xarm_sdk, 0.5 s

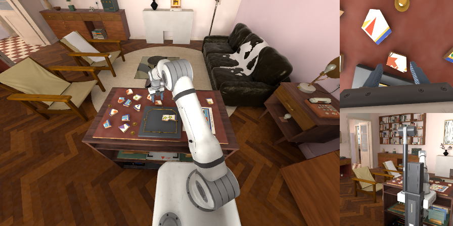R 650 288 879, 0 0 -100, 43 -90 0, 62. Base. Head 3 52. Camera -1 154 1530, 62 3 -78, 5 -100 0
arm.set_servo_cartesian([649.7, 287.6, 878.8, 180.0, 0.1, 25.6])
arm.set_gripper_position(482)
base.move(0.0, 0.0, 0.0)
head.move(3.0, 51.6)

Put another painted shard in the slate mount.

arm.set_servo_cartesian([649.2, 287.7, 854.0, 180.0, 0.1, 25.7])
base.move(-0.1, 0.0, 0.0)
